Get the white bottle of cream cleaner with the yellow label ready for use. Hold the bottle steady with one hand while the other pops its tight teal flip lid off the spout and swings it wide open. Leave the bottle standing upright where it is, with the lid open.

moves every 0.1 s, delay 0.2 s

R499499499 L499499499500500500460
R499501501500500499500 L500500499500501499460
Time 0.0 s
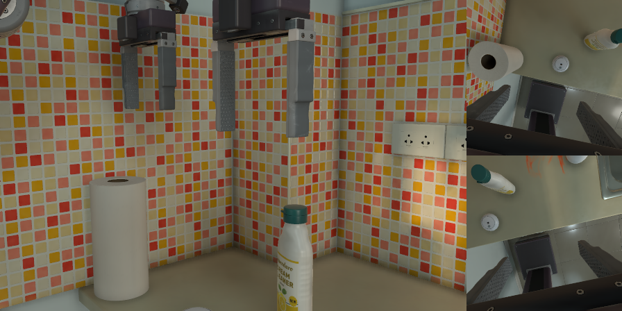C507 R505505381500600500563500423110e456452342 L461499444500600500563500423110e412461416

R499503502501501498500 L501502499500501498460
R499506505502501497500 L503504499501503496460
R499510509503501495500 L506506499501505494460
R500516514504503492500 L510508499501507491465
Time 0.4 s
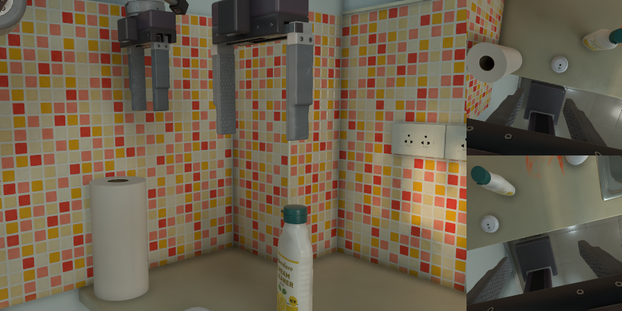C507 R505506381502600501563500422110e456452342 L462500444502600500563499422050e411460416

R501520517506504489500 L514511500502509488500
R501523520507504488500 L516513499503511486500
R501525522507504487500 L517514499503512485500
R501526523507504486500 L517514499502512484500
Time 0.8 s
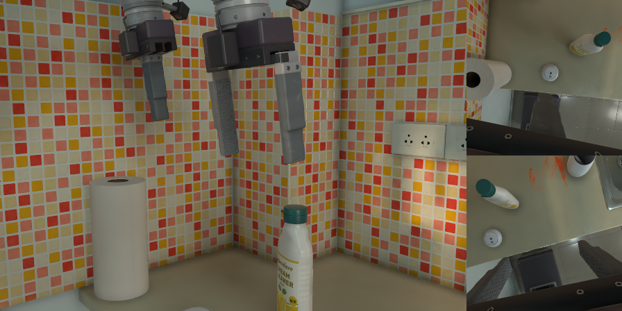C507 R505514388514599507559497419110e451450339 L467505443516599501552493415000e405455413

R502526523508504486500 L518515499502512484500
R502525522508504486500 L518514498503512484500
R501525522508504487500 L518514498503512485500
R501525522508504487500 L518514497502512485500
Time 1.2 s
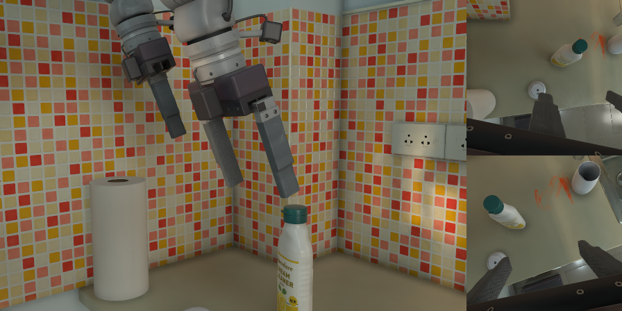C507 R506525398534593515553494415110e445449338 L475512443537593500534486407000e397451410

R502525522508504486500 L518514497502513484500
R501525523508504486500 L518513498503513484500
R500525523508504487500 L517513498503512484500
R500525522508504487500 L517514498502512485500
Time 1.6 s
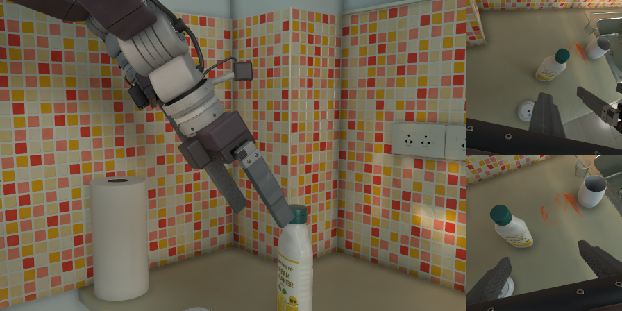C507 R507536407552583521546493412110e444449343 L483518442556583494513484402000e394450410

R501525522508504486500 L517514497502512485500
R501524523508504486500 L517513497502512484500
R501523523508504486500 L517513497502512484500
R500522522508503487500 L516512498502512485500
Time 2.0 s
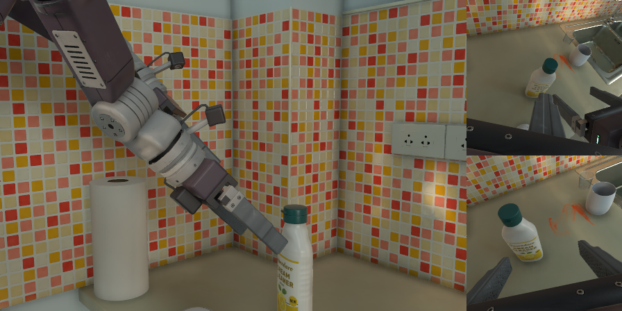C507 R508548416568569525539495408110e445455355 L491524441570570485492487401000e396452413

R500520521508503487500 L514511497502511486500
R500518517507503489500 L512509497502509487500
R500515514506502490500 L511508497502508489500
R500512511504502492500 L509506497502506491500
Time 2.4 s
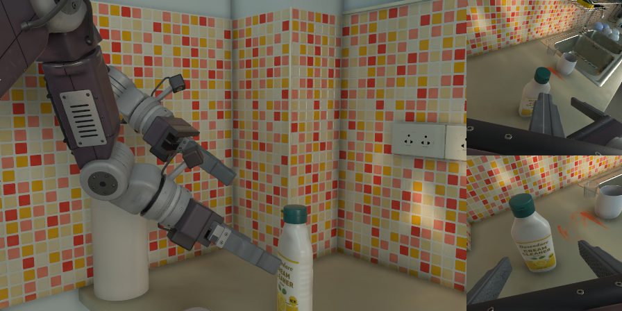C507 R508558426580553527533498406110e445466372 L497530440580555474474493404000e402457421

R501510509503502494500 L507505497501505493500
R500507506503501495500 L504503498501504495500
R500504503 L502501498500502496500
R500501501501500498500 L501501498500501498500
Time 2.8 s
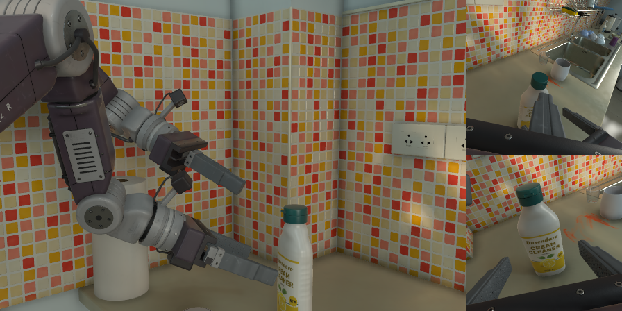C507 R508563430586543527530499405110e444477381 L501533440583546468465499406000e407462426

hold
L500499498
hold
hold
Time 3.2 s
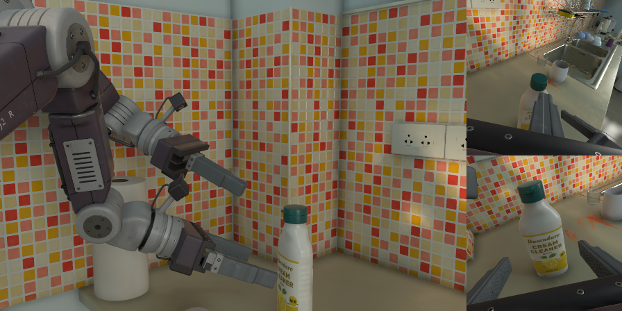C507 R508564431587540527530500405110e443480383 L501533440584544467463500407000e408464428

hold
R499499498
R499498497 L499498497
hold
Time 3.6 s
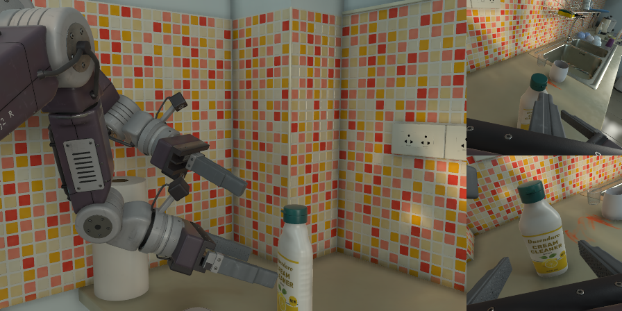C507 R508564431587540527530500405110e443480383 L501533440584544467463500407000e408464428

hold
hold
R501500499
R507502501501500499500
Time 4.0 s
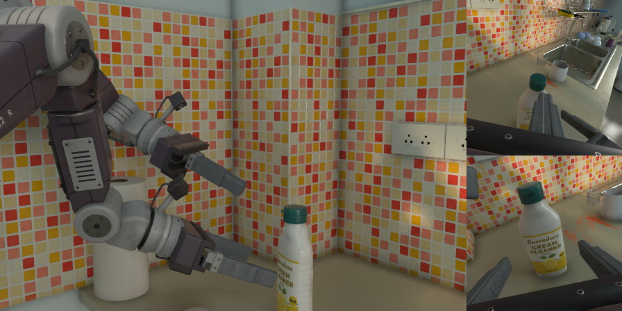C507 R508564431587540527530500405110e443480383 L501533439584544467463500407000e408463427

R516504503501500498500
R528508506502500495500
R536511509502500494500
R536511509502500494500
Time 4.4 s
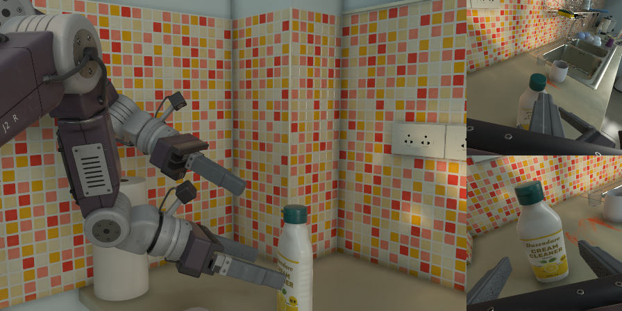C507 R513565432588538527530500405110e445482384 L501533439584544467463500407000e408463427

R532509508502499494500
R522506506502499495500
R513503503
R506500501
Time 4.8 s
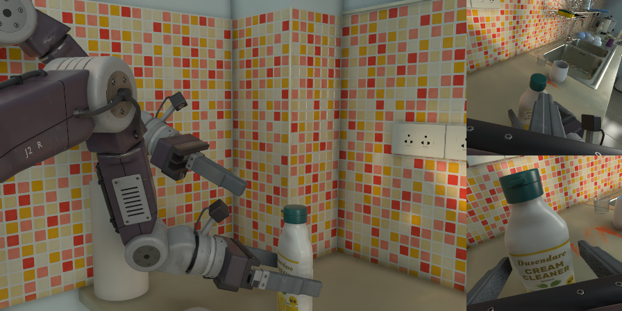C507 R528570436591530528529500404110e454493387 L501533439584544467463500407000e408463427

hold
hold
R499499499500500499460
R499499499500500499460
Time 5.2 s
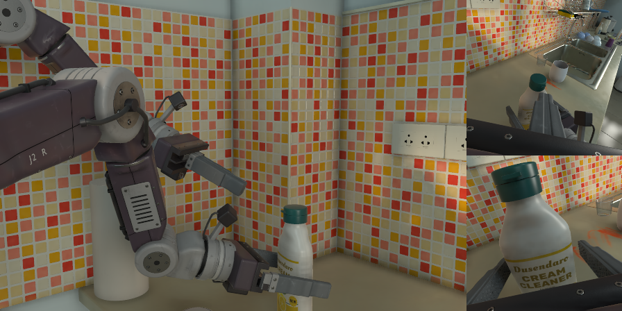C507 R530571437592528529530500405110e456496387 L501533439584544467463500407000e408463427

R499499499500500500461
hold
hold
hold
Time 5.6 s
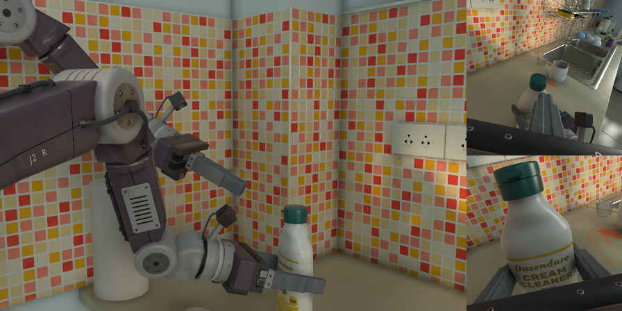C507 R530571437592528529530500405079e456497387 L501533439584544467463500407000e408463427

hold
hold
L503505497
L507511495
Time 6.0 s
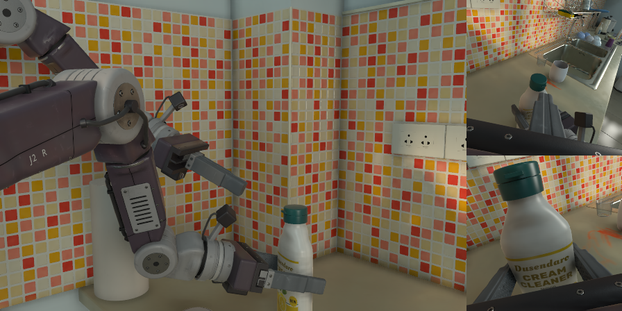C507 R530571437592528529530500405079e456497387 L501533439584544467463500407000e408463427

L513519493
L518524491
L521523489
L520518490
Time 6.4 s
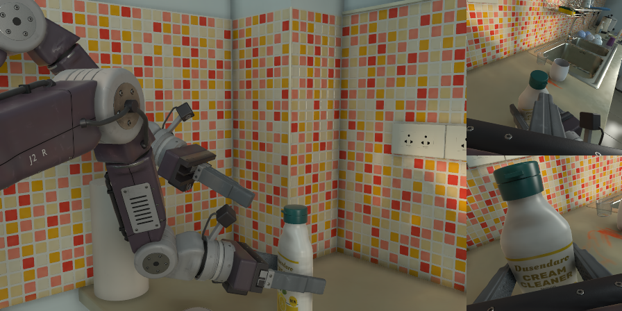C507 R530571437592528529530500405079e456497387 L506539437583544467463500407000e411466428

L516511492
L511505494
L508500495
L507498496
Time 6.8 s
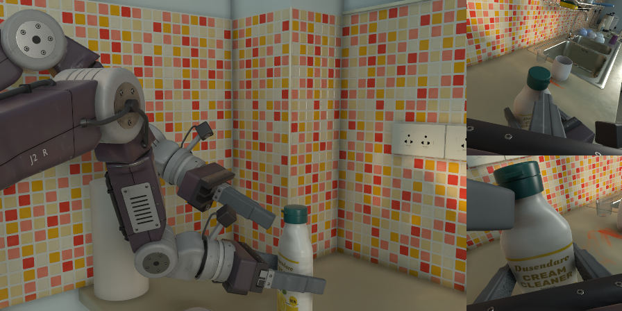C507 R530571437592528529530500405079e456496387 L514546434583544467463500407000e418473429

L504495497
L501492498
L500489498
R499499499 L500489499
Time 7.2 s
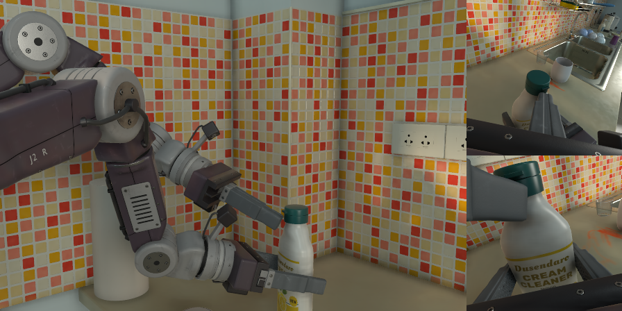C507 R530571437592528529530500405079e456496387 L516546433583544467463500407000e420474428

L502489499
L503487499
L505488499
L508487499
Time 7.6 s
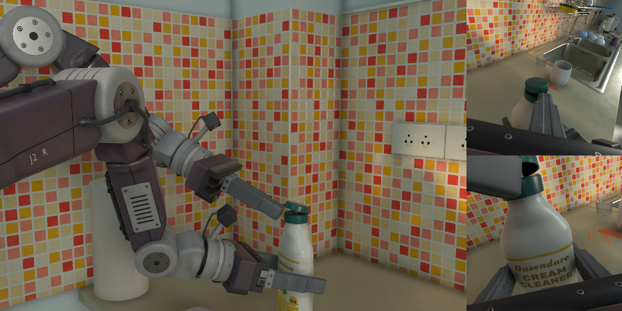C507 R530571437592528528530500405079e456496387 L517541433584544467463500407000e419472427

L511488500
L514490501
L518493501
L520495500
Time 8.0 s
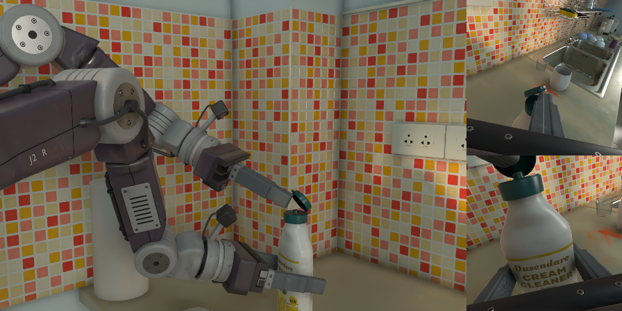C507 R530571437592528528530500405079e456497387 L521537434583544467463500407000e419471426

L519497501
L517498502
L513498503
L510499502
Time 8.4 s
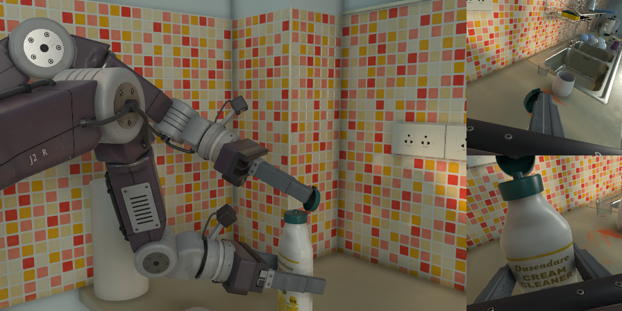C507 R530571437592528528530500405079e456496387 L529535434583544467463500407000e423476426

L507499501
L504499500
hold
hold
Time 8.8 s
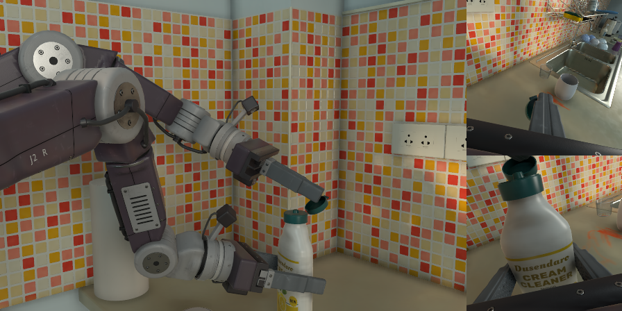C507 R530571437592528528530500405079e456496387 L534535436583544467463500407000e426481427

R500499499501500500531 L496496501
L492492503500499500500
L484487507499497501500
R499499499 L476483511499495502540
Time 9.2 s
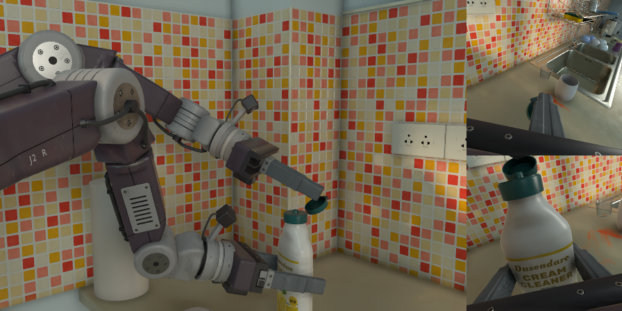C507 R530571437592528529530500405079e456497387 L533534436584544467463500407000e426481427

R494497497499500501500 L469482514499494503540
R486493495499500503500 L465483516498494503540
R475489492499500505500 L463485518498494503540
R466484489498500507500 L464487519498493503540
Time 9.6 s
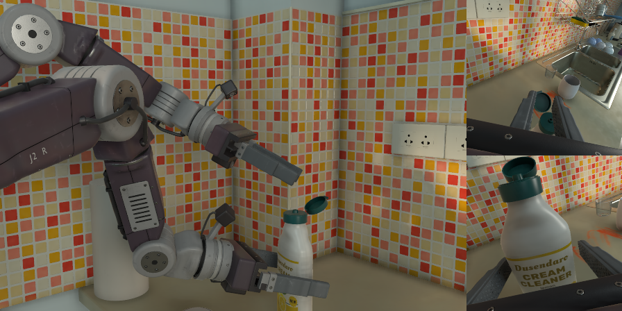C507 R529570437591529528530500405110e456496387 L522528442585546473471497404040e418471426

R460481487497500509500 L468490517498493503540
R456480485497500510500 L473492514499494502530
R456480485497501510500 L480495510500496501500
R459482486497501510500 L488497505500498501500
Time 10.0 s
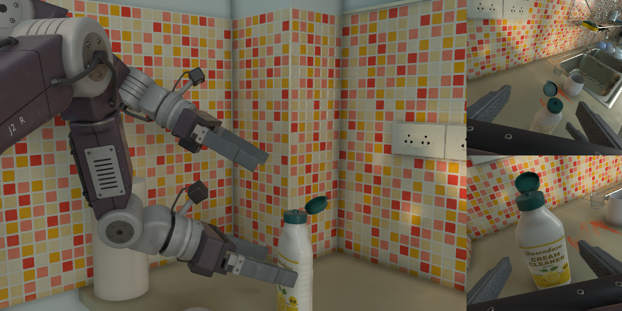C507 R514563432587540528531500405110e448483384 L508523450586548480481494402110e408462425

R469486489497501508500 L495498502
R481491493498500505500
R491496496 L500500499
hold
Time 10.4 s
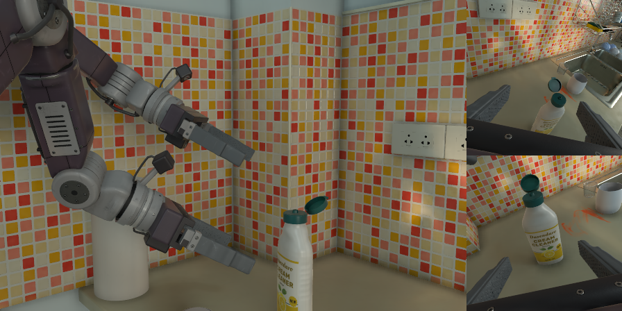C507 R498556427582551526530500405110e439469375 L504521452586548482484493402110e404460425

hold
hold
hold
hold
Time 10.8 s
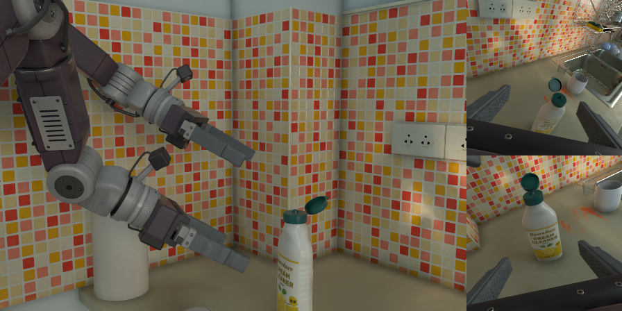C507 R497556427581552526530500405110e438468374 L504522452586548482484493402110e404460425

hold
hold
hold
hold
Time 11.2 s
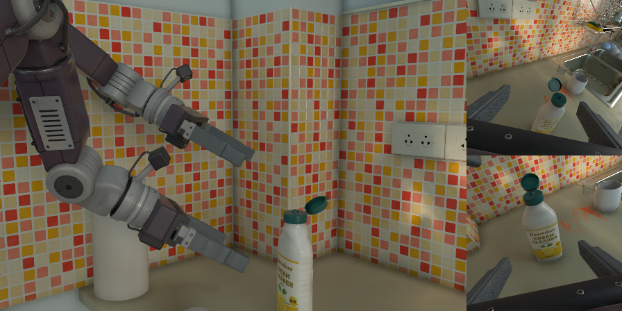C507 R497556427581552526530500405110e438468374 L504522452586548482484493402110e404460425

hold
hold
hold
hold
